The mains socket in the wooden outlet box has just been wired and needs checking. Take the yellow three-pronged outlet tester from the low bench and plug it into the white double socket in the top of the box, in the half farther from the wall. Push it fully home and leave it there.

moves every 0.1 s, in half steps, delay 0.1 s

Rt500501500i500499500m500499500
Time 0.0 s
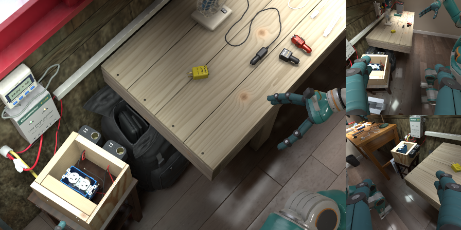C565 R571852406416552486493515599126t500425646i512574647m488574647e653861362 L449837320551550570582498442126t500575645i512426647m488426647e426864231

R492508512501500498500t500509500i500491500m500491500
R482518531503498495500t500512500i500488500m500488500
R470530552505496489500t500511500i500489500m500489500
R461540566507496486500t500508499i500490499m500490499
R457544574507496486500t500507500i500489500m500489500
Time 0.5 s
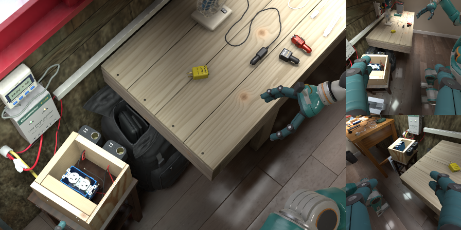C565 R566858416420558486491512599104t500439646i512559647m488559647e650858371 L449837320551550570582498442126t500575645i512426647m488426647e426864231

R455544578507496486500t500506500i500489500m500489500
R456544576508496484500t500506500i500488500m500488500
R456544576508496484500t500507500i500490500m500490500
R458546577508496484500t500508500i500496500m500496500
R458544577508496484500t500508500i500497500m500497500
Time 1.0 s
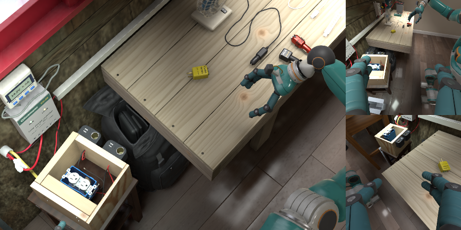C565 R555869435428568485488508599081t500447646i512545647m488545647e643851387 L449837320551550570582498442126t500575645i512426647m488426647e426864231

R458544577507496486500t500498500
R457544579509496487500t500511500i500487499m500487499
R458542577509496487500t500502500i500499500m500499500
R462540573509498487500t500504500
R466538570509498487500
